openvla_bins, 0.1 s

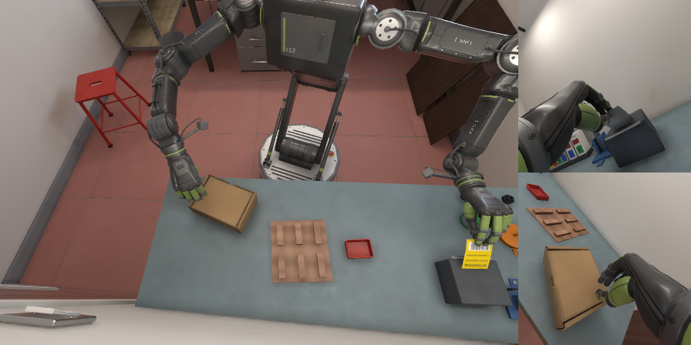R -179 56 764, 16 54 82, 33 76 -56, 12, tips 15 32 125, 21 58 126, 4 59 125, -13 55 122, -27 58 109. L 569 175 628, 0 100 4, 9 -4 99, 0, tips 15 -39 124, 23 -50 125, 5 -50 125, -9 -40 61, -21 -40 55. Base. Camera 813, -8 -46 -88

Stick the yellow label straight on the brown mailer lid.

124 131 126 128 122 116 5 128 129 128 128 126 128 128 127 128 128 127 128 128 127 128 114 124 128 128 129 131 0 128 127 127 128 128 128 128 128 128 128 128 128 128 128 128 128 128 128
